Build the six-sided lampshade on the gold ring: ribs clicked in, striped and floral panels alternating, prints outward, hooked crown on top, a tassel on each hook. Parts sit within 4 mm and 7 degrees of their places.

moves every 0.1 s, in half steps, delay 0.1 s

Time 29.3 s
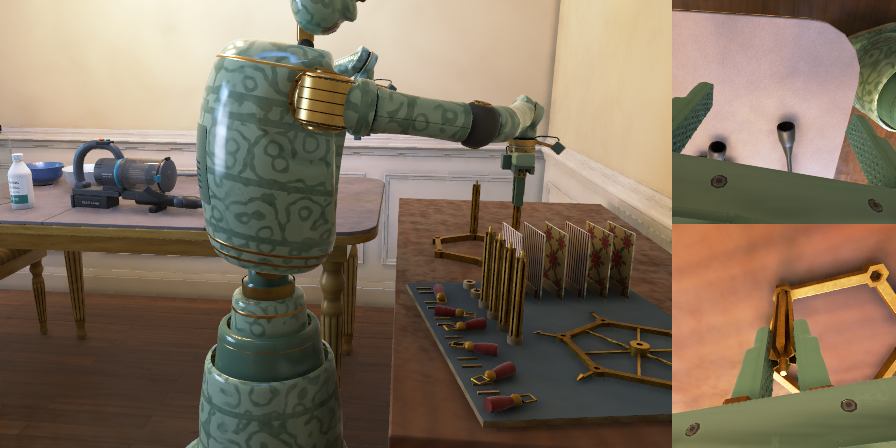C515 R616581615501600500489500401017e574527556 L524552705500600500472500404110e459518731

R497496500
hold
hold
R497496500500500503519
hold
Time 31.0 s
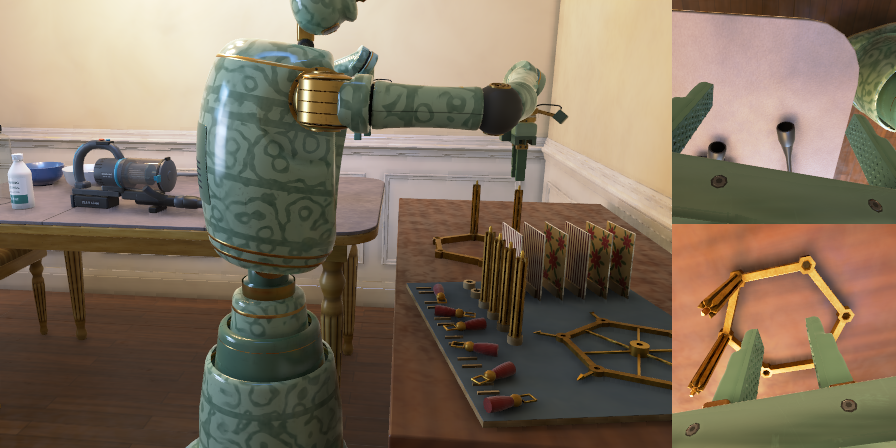C515 R606562591502600501493501400036e576518525 L524552705500600500472500404110e459519731

R448502379500494503500
R448502379497494503500e459506382
R446502377497494503500e448508386
R446502377500494503500
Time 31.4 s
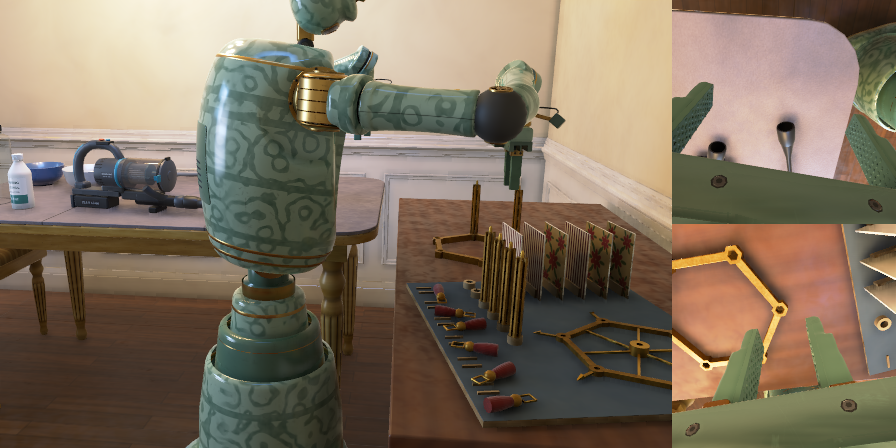C515 R595562565501600500498500400036e568519499 L524552705500600500472500404110e459518731

R446502377500494503500
R448502379497494503500
R448502379497494503500
R448502379500494503500
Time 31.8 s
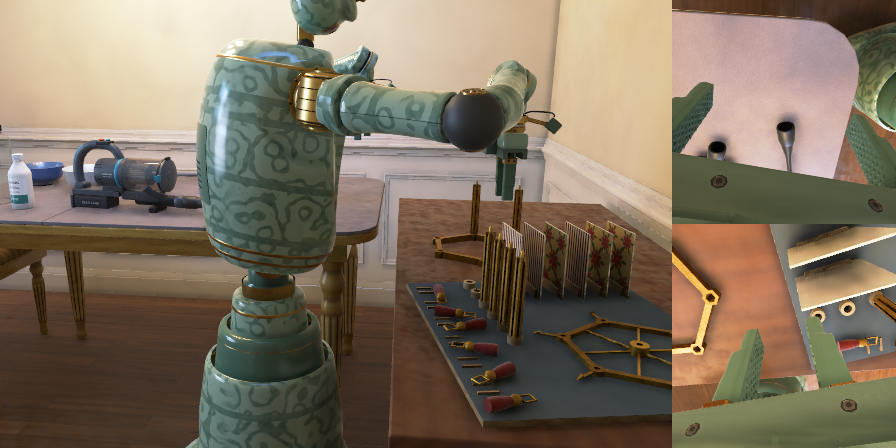C515 R585562539501600500502500400036e550518476 L524552705500600500472500404110e459518731

R448502379500494503500
R453502388498494501500
R457502402498494501500
R470504428498496501500
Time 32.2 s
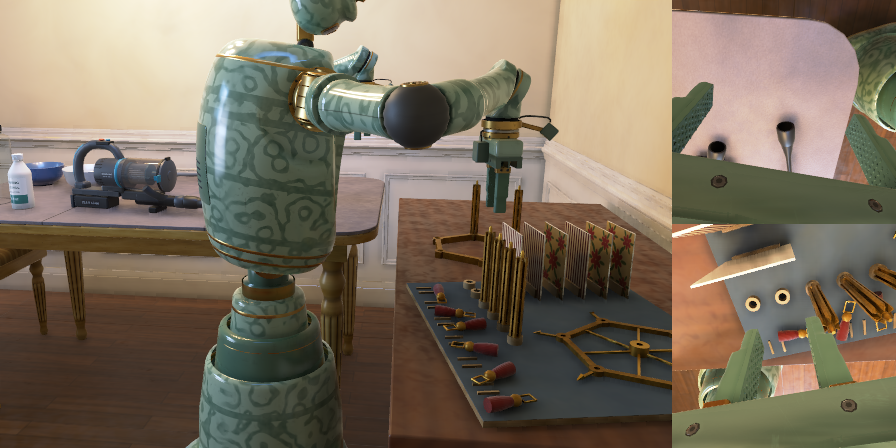C515 R575563516500600501507501400036e526515462 L524552705500600500472500404110e459518731

R482506455
R492506478
hold
hold
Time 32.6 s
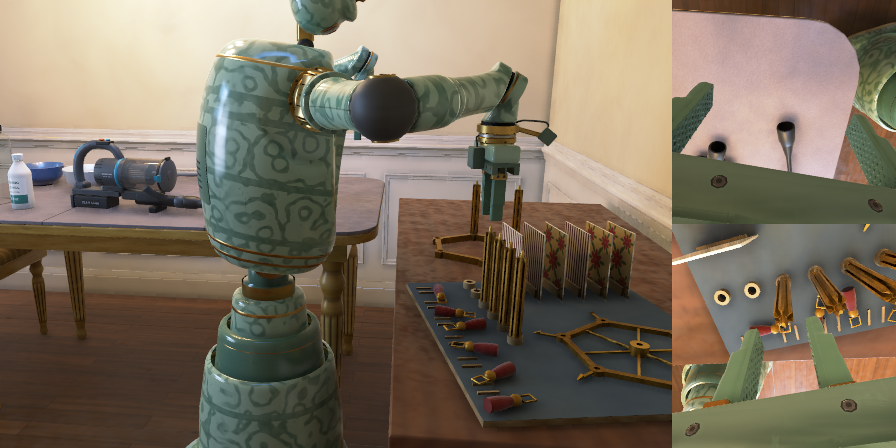C515 R572564510500600500508500400036e519513460 L524552705500600500472500404110e459518731

hold
hold
R500516500
R498536501
R498552501
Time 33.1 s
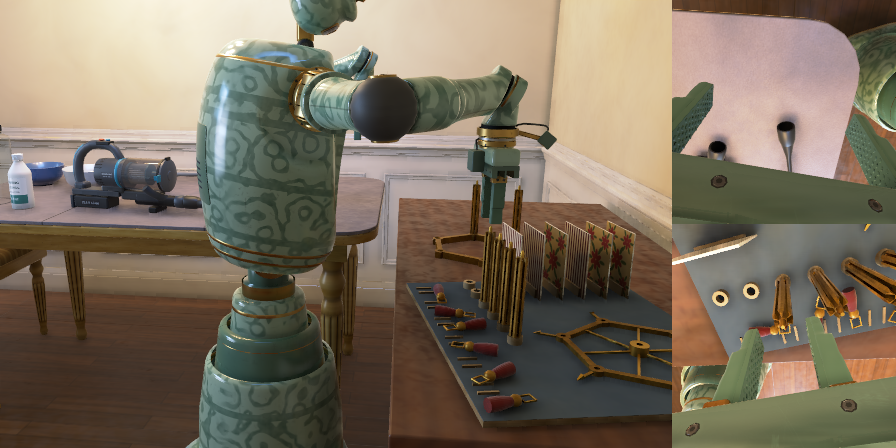C515 R572567510500600500507500400036e519513460 L524552705500600500472500404110e459518731

R499560498500498500500
R499554498
R500540500
R498520501
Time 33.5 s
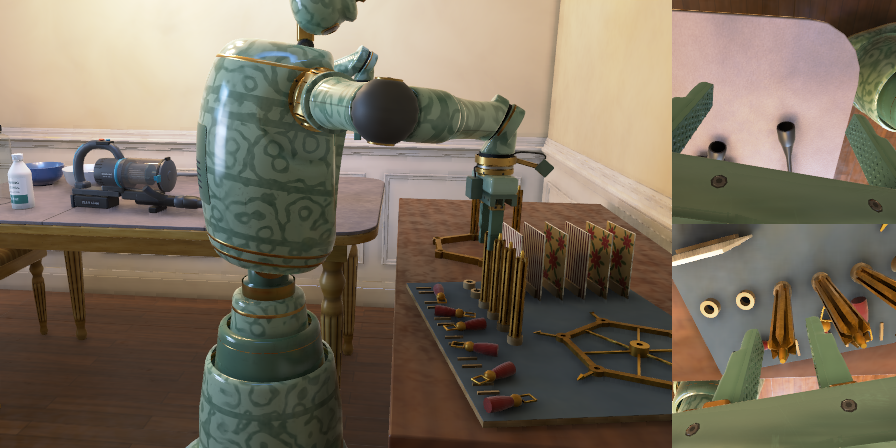C515 R572579510500600500508500400036e520514461 L524552705500600500472500404110e459518731

hold
hold
hold
R500500500500500500464
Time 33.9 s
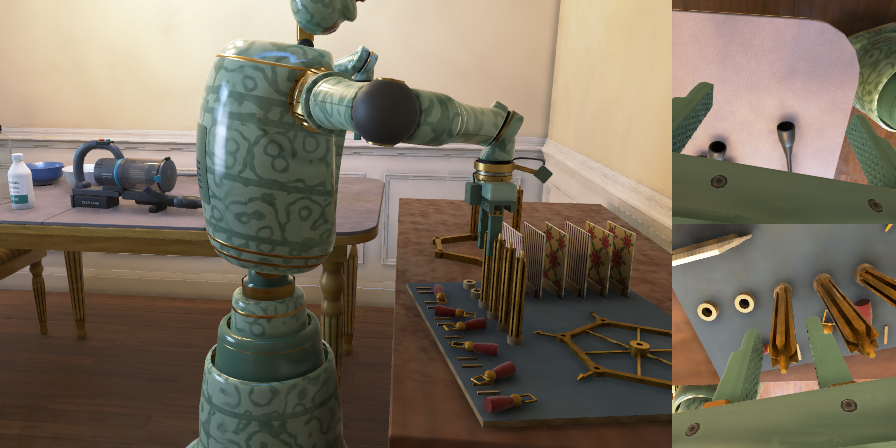C515 R572579510500600500508500400036e520515461 L524552705500600500472500404110e459518731

hold
hold
hold
R499496498
R499478498
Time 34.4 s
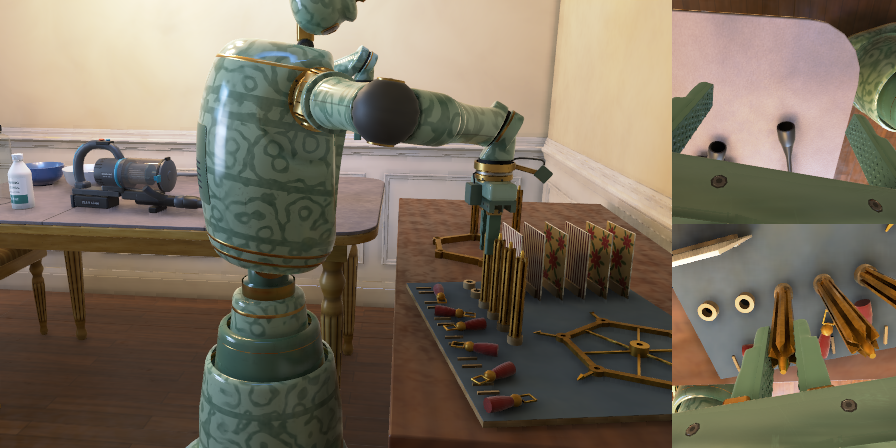C515 R572579510500600500508500400017e520514461 L524552705500600500472500404110e459518731

R498460507
R499458541500502500500
R497468579500504500500
R497482609500506500500
